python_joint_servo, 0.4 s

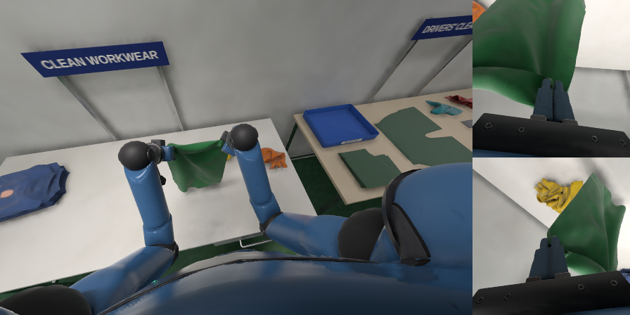R joints -20 16 132 -7 -111 -38, 529 -76 1234, 60 11 -79, -67 61 -43, 4. L joints -6 13 136 2 -111 -3, 530 157 1234, 61 -11 -78, 18 98 1, 6. Torso joints 836. Base. Head -12 55. Camera 101 -15 1751, 56 -12 -82, -21 -98 0
right.servo_j([-0.355, 0.278, 2.305, -0.118, -1.931, -0.672])
right.gripper.move(0.004)
left.servo_j([-0.112, 0.234, 2.367, 0.040, -1.930, -0.044])
left.gripper.move(0.006)
torso.move(0.836)
base.move(0.000, 0.000, 0.000)
head.move(-0.211, 0.961)

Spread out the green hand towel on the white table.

right.servo_j([-0.355, 0.278, 2.305, -0.118, -1.931, -0.675])
right.gripper.move(0.000)
left.servo_j([-0.112, 0.234, 2.368, 0.038, -1.929, -0.042])
left.gripper.move(0.004)
